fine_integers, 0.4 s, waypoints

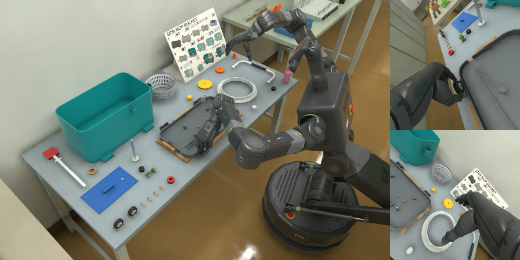R 550 -58 982, 0 0 -100, 100 0 0, 96, tips 15 -12 123, 21 106 124, 4 106 125, -13 107 122, -28 104 102. L 533 362 759, 0 0 -100, -26 -97 0, 22, tips 15 -20 125, 15 -69 125, 7 -45 63, -10 -43 56, -22 -42 51. Base. Camera 133 1261 1848, 31 -63 -71, -90 -44 0
55003,-5803,98241,-22215,-22212,43,9600,1492,-1201,12307,2112,10563,12425,394,10632,12533,-1256,10666,12163,-2815,10435,10224,53292,36156,75917,31147,-4082,1,2164,1522,-2030,12457,1531,-6871,12528,669,-4517,6312,-1040,-4260,5596,-2200,-4153,5065,0,0,0

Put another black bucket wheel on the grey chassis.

54971,-5818,98261,-22218,-22211,23,9600,1492,-1200,12307,2112,10562,12425,393,10631,12533,-1256,10666,12164,-2815,10434,10224,53289,36162,74226,31149,-4090,-6,617,1612,-3291,12248,1694,-5590,12201,670,-4525,6312,-1062,-4279,5583,-2157,-4154,5051,2,0,0
